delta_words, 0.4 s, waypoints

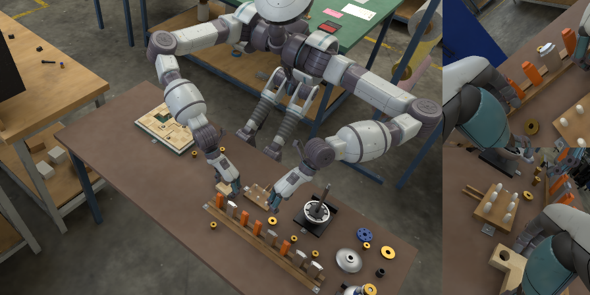R 97 1215 900, 0 100 0, 70 0 -72, 65, tips 22 11 153, 30 96 154, 6 97 154. L 293 1128 774, 0 100 0, 76 0 64, 49, tips 21 -23 153, 30 -92 155, 5 -92 155. Base. Camera 1243, 4 73 68, 100 -6 0

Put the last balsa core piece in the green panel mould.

R left 3 up 25 away 4 close 16t501514499i500490499m500493499 L right 0 tipaway 0 open 1t500500500i500500500m500500500 B500500500
